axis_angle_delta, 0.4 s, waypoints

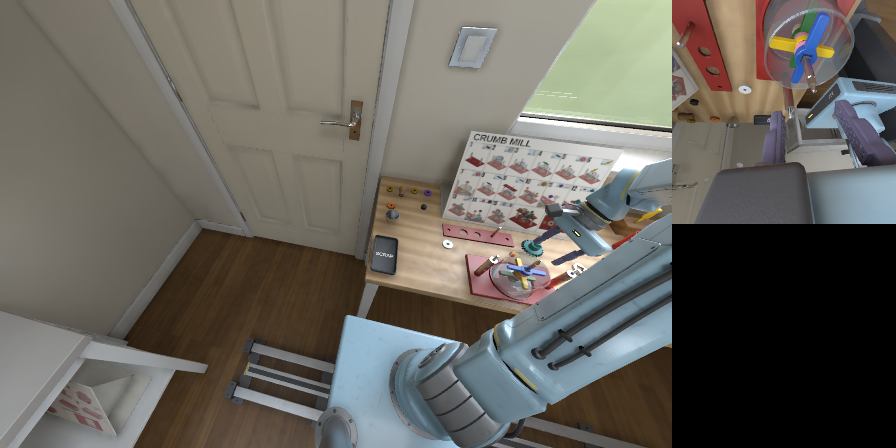R 429 -241 173, -16 36 -92, -91 -42 0, 51. Base. Camera 11 201 660, 58 14 -80, 23 -97 0

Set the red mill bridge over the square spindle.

position: 8.1 2.9 -2.7; rotation: -0.68 -0.24 -0.69 16.7
base: 0.0 0.0 0.0
